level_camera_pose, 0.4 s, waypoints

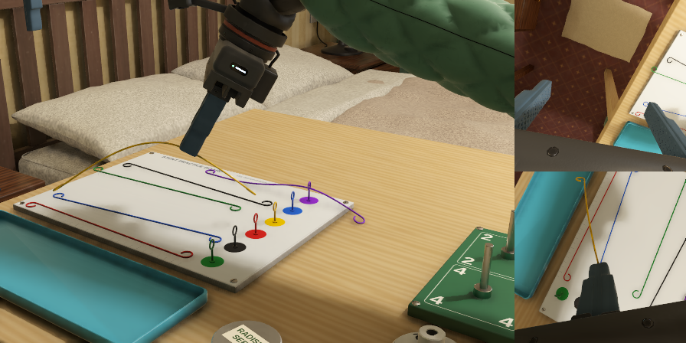R -72 220 674, -49 87 -2, -4 -1 100, 0. L -359 116 910, 0 100 0, 91 0 -42, 110. Camera 329, 0 35 94, 100 0 0
R482555418451587498496499600000 L410529477500600500591500458110

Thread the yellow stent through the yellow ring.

R492555411465587467432500573000
